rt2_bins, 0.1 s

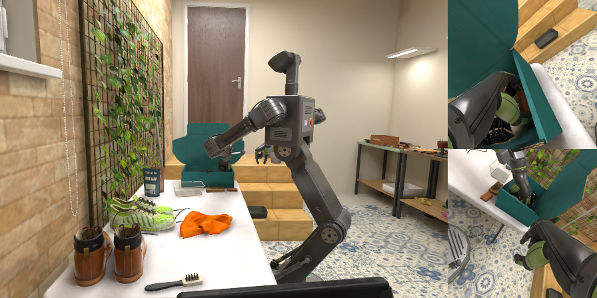R 301 -294 136, -5 8 -100, 82 58 0, 14, tips 15 26 124, 15 68 125, 6 43 74, -10 40 66, -22 39 60. L 448 -95 55, 0 1 -100, -61 79 1, 55, tips 15 -10 124, 24 -80 125, 6 -81 125, -10 -42 56, -22 -42 51. Base. Camera -436 1381 467, 52 -84 -13, -85 -53 2

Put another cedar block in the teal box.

0 128 128 128 128 128 128 218 128 128 128 128 128 128 128 128 128 128 128 128 128 128 128 128 128 123 128 128 128 146 128 130 129 128 127 129 128 127 129 128 128 128 128 128 128 128 128 128
